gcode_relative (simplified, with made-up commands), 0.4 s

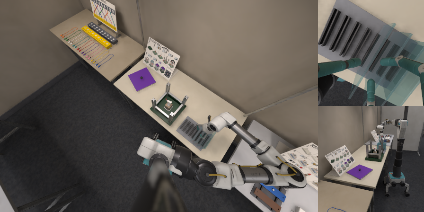R 304 -250 1009, 0 0 -100, -29 -96 0, 41, tips 0 -27 199, 23 13 199, -23 13 199. Base. Head 24 69. Camera 26 12 1992, 33 15 -93, 40 -92 -1

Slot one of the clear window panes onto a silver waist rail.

G91 G1 X-0.3 Y0.2 Z-24.0 A0.0 B0.2 C0.0 S28.4
M100 (thumb) 0.0 5.1 0.0
M100 (index) -4.8 -2.2 -0.1
M100 (middle) 4.7 -2.5 0.0
